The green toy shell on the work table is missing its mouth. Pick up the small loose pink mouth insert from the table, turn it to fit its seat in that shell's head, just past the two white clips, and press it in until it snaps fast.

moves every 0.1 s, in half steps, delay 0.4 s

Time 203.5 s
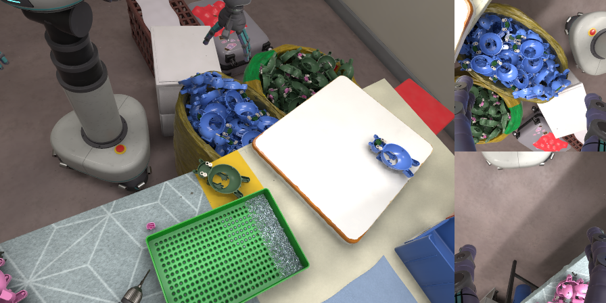C560 R400613357500600500595500468083t500450596i508549597m492549597e365552395 L517615381500600500405500532083t500550596i508451597m492451597e467555365

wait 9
L499500497
L492504483498496499500t500496500i500504500m500504500
L483508463494494498500t500493500i500507500m500507500
L474514440491490496500t500490497i500510497m500510497
L466522423487486494500t500489493i500511493m500511493
L461528410484482495500t500490492i500511491m500511491e450518475
L457532401483482496500t500491491i500510490m500510490e448526473
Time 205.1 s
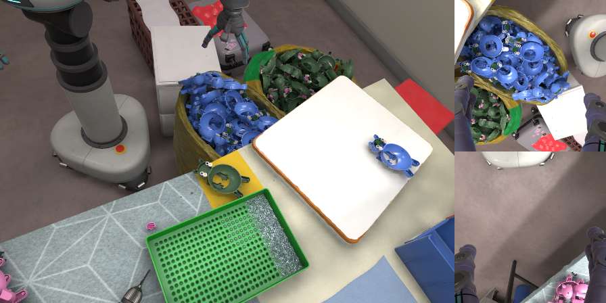C560 R400613357500600500595500468083t500450596i508549597m492549597e365552395 L516616377501600498405501530081t500546596i508455597m492455597e465555364

L457536398482482495500t500491493i500510493m500510493e449528476
L456538400481482497500t500491495i500510496m500510496e454528479
L456540400481482497500t500492498i500509499m500509499e458532480
L457544401481482497500t500492500i500504500m500504500e463536480
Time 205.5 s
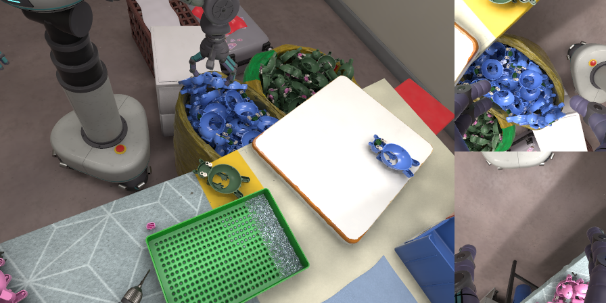C560 R400613357500600500595500468083t500450596i508549597m492549597e365552395 L508623357506599488402508518053t500533589i508469589m492469589e454559359

L458546403482482498500t500495500i500502500m500502500e469540482
L458550403481482500500t500494499i500503499m500503499e473544483
L459554405479482499500t500503500i500502500m500502500e476550482
L460556407479482499500t500501500e480554482
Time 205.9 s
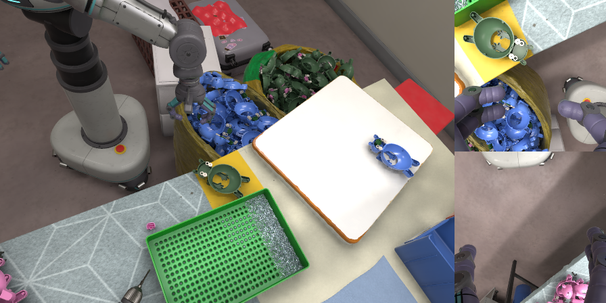C560 R400613357500600500595500468083t500450596i508549597m492549597e365552395 L499630337511597477401512504035t500524584i508479585m492479585e446564355

L461564413480484501500t500498499i500504499m500504499e489556483
L465568418480484501500t500489495i500509496m500509496e496564483
L471568431483484501500t500499500i500501500m500501500
L478564450486488500500t500502501i500497501m500497501
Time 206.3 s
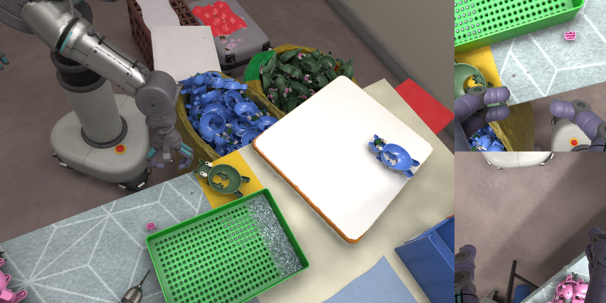C560 R400613357500600500595500468083t500450596i508549597m492549597e365552395 L490644312517592464402512486030t500522584i508481585m492481585e439578350

L487552472488492500500
L494540487490494501500t500502501
L499522494
L500506500
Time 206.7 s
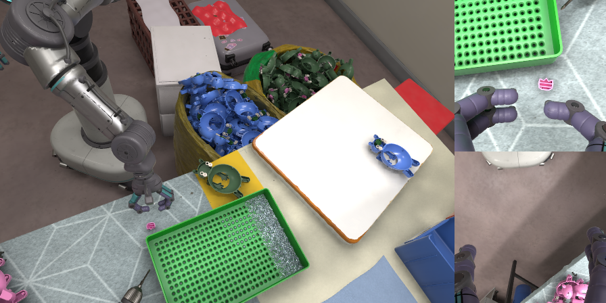C560 R400613357500600500595500468083t500450596i508549597m492549597e365552395 L484657298520587455404510475020t500516582i508486583m492486583e439588347

hold
hold
hold
hold
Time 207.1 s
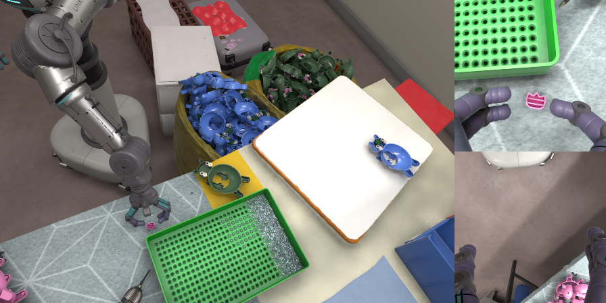C560 R400613357500600500595500468083t500450596i508549597m492549597e365552395 L483665295522584451405508471027t500520584i508481585m492481585e440596346

L498508499
L497518498
L497526498
L497528498
L498524499
L500518500
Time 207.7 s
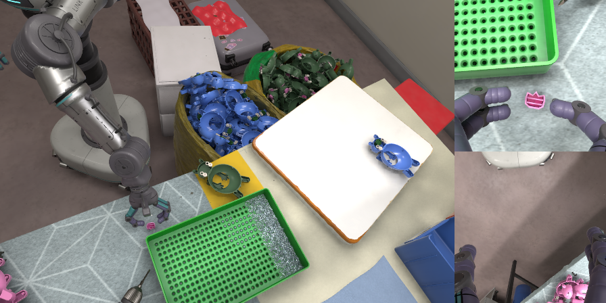C560 R400613357500600500595500468083t500450596i508549597m492549597e365552395 L482666295522584451405508471027t500520584i508481585m492481585e440597346

L500512500
L500508500
hold
hold
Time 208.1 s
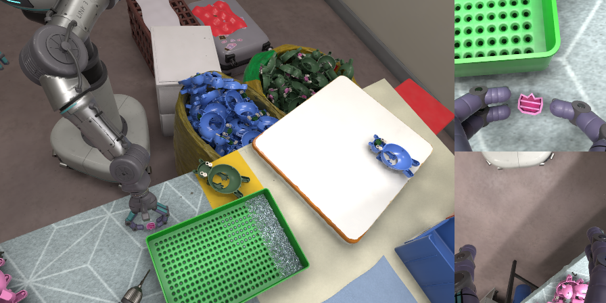C560 R400613357500600500595500468083t500450596i508549597m492549597e365552395 L482671294522584451405508471027t500520584i508481585m492481585e441601346

hold
Lt500496500i500503500m500503500
Lt500494500i500505500m500505500
hold
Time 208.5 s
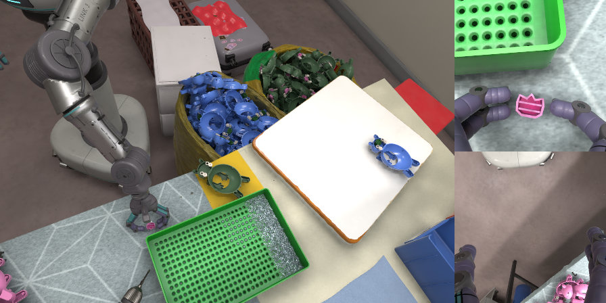C560 R400613357500600500595500468083t500450596i508549597m492549597e365552395 L482673294522584451405508471027t500520584i508481585m492481585e442602346

Li500505500m500505500
Li500505500m500505500
Lt500498500i500505500m500505500
Lt500502500i500505500m500503500
Lt500500499i500501499m500501499
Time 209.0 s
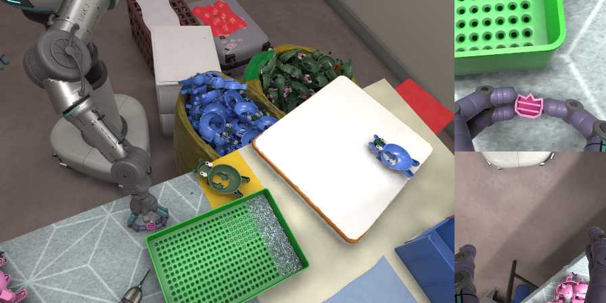C560 R400613357500600500595500468083t500450596i508549597m492549597e365552395 L482673294522584451405508471018t500514584i508485585m492485585e442602346

Lt500498498i500501499m500502499
Li500500499m500501499
Lt500497499i500501499m500502499
L500496500
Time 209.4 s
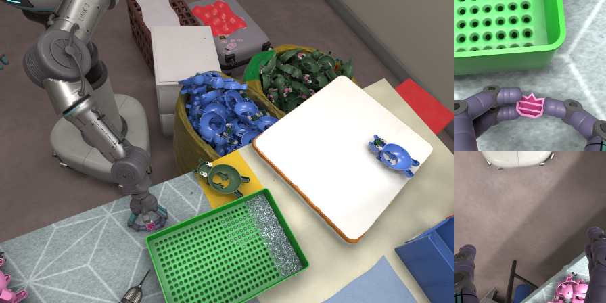C560 R400613357500600500595500468083t500450596i508549597m492549597e365552395 L482673294522584451405508471015t500515584i508489585m492489585e442602346

L497490508i500502500
L495486523e476490504
L497486541e468492505
L502494559e466492509
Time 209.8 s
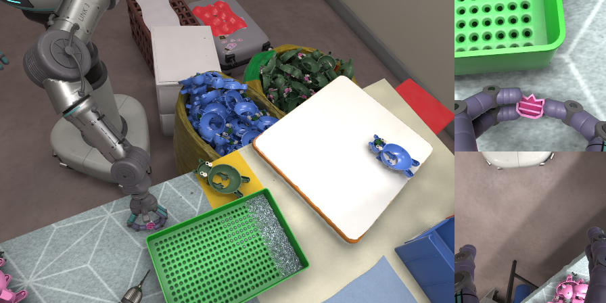C560 R400613357500600500595500468083t500450596i508549597m492549597e365552395 L482673294522584451405508471014t500514583i508489584m492489585e442602346

L508502553e473502509
L512510529i500502499m500503499
L508514513
L504510505
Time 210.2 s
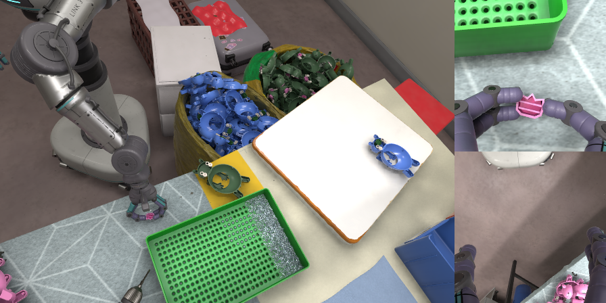C560 R400613357500600500595500468083t500450596i508549597m492549597e365552395 L481671303522584451405508471014t500514583i508489585m492489585e435600347

L502506501i500502498
hold
hold
Li500502499m500502499
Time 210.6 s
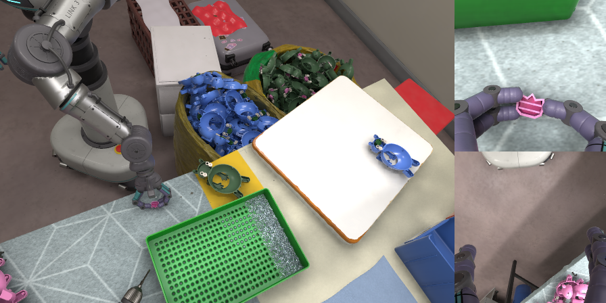C560 R400613357500600500595500468083t500450596i508549597m492549597e365552395 L483673307522584451405508471014t500514584i508489585m492489585e434602348

Lt500499500i500501500m500501500
Lt500501500i500499500m500499500
hold
Lt500501500i500498500m500499500
Lt500501500m500498500
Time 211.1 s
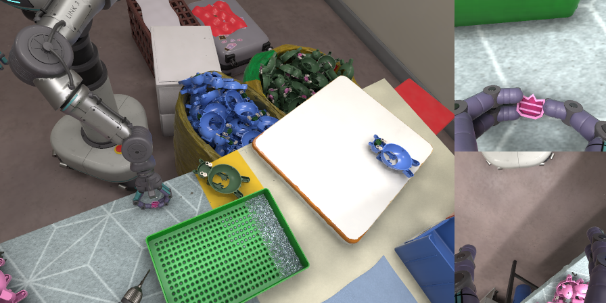C560 R400613357500600500595500468083t500450596i508549597m492549597e365552395 L483673307522584451405508471014t500514584i508489584m492489585e435602348

Lt500503500i500496500m500496500
Lt500505500i500493500m500494500
Lt500504500
Lt500502500
Lm500498500
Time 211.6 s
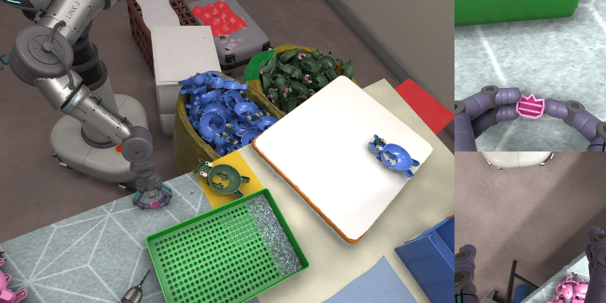C560 R400613357500600500595500468083t500450596i508549597m492549597e365552395 L483673307522584451405508471017t500516584i508488584m492488585e435603348

hold
hold
L500494500
L500488500
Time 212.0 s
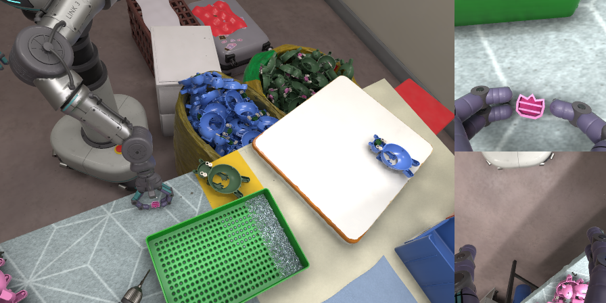C560 R400613357500600500595500468083t500450596i508549597m492549597e365552395 L483673307522584451405508471027t500520584i508482584m492482585e435603348

L499482502
L499478502502498501500
L500476500502488508500
L501478498504476517500
L500484500509460527500
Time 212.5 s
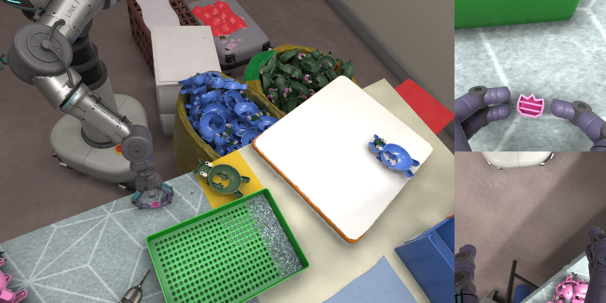C560 R400613357500600500595500468083t500450596i508549597m492549597e365552395 L483671307522584451405508471028t500520584i508481584m492481585e434601348

L500490500510446535500e544454495
L500492500512438536500e530476498
L500492500514436533500e513498499
L500492500516436530500e506510499
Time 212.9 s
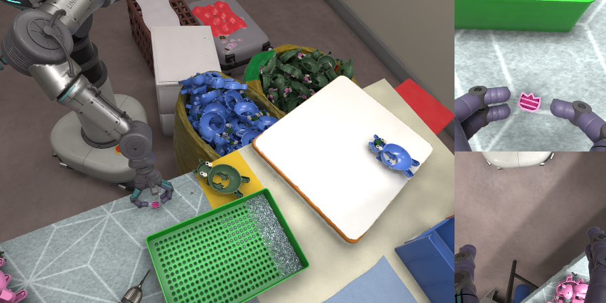C560 R400613357500600500595500468083t500450596i508549597m492549597e365552395 L483667307520588456409500458028t500520584i508481584m492481585e436595347

L501492503518434528500e503516499
L499496504518432524500
L498500503520432520500
L499502502518440516500
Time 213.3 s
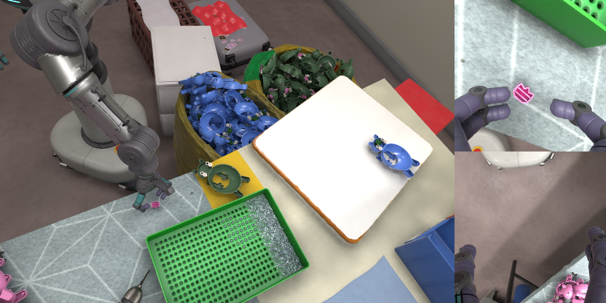C560 R400613357500600500595500468083t500450596i508549597m492549597e365552395 L483665307512595472440485422028t500520584i508481584m492481585e443589346

L500504500516450513500
L500504500513462509500
L500502500508472505500
L500500500503486502500
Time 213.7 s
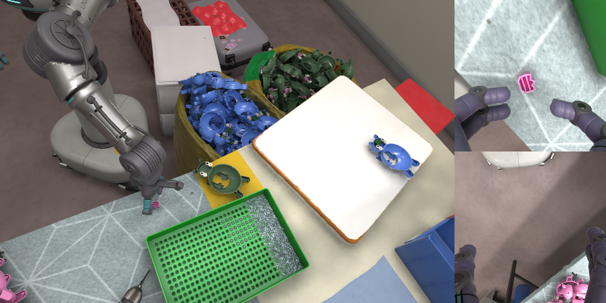C560 R400613357500600500595500468083t500450596i508549597m492549597e365552395 L482665308504600492493493401028t500520584i508481584m492481585e446595345

L500500500502496501500
hold
hold
L500510500500498500500t500497501i500501501m500502500
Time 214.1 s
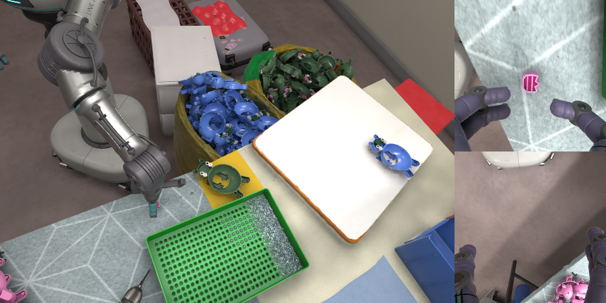C560 R400613357500600500595500468083t500450596i508549597m492549597e365552395 L482666308500600500514500401028t500520584i508481584m492481585e449598345

L500522500500496500500t500495501i500505501m500505500
L500526500t500495500i500505500
L500522500498498499500t500499499i500501499m500501499
L500516500t500498498i500502499m500502499
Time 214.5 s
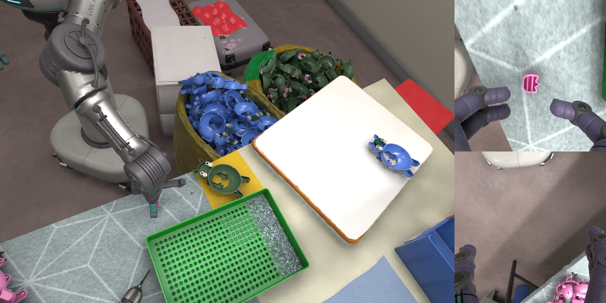C560 R400613357500600500595500468083t500450596i508549597m492549597e365552395 L482667308500600500515500401027t500519584i508481584m492481585e450599345

L500508500500500500500t500500499i500501500m500501500
L502504501t500501500m500501500
Lt500499499i500503499m500503499
Lt500500501i500500501m500501500
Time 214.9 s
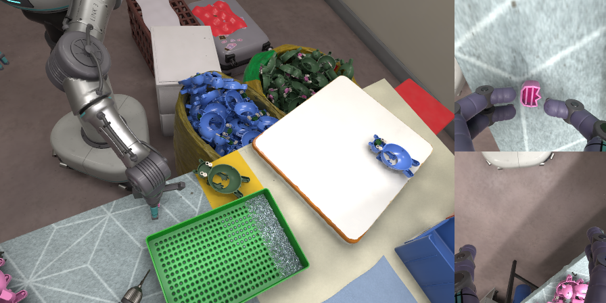C560 R400613357500600500595500468083t500450596i508549597m492549597e365552395 L482671308500600500517500401020t500516584i508485584m492485585e451602345

Lt500498500i500502500m500502500
Lt500499501m500501501
Lt500496501i500505500m500504501
L497498501t500496500i500505500m500505500
Lt500496500i500505500m500505500
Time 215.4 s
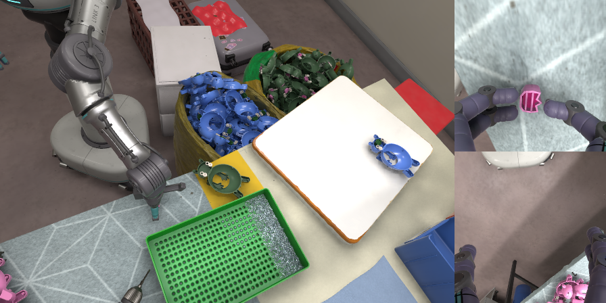C560 R400613357500600500595500468083t500450596i508549597m492549597e365552395 L483672308500600500517500401016t500514583i508487585m492487584e451603345

Lt500498500i500505500m500505500
Lt500500499i500501499m500501499
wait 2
Lt500498499i500501499m500501499
Li500501500
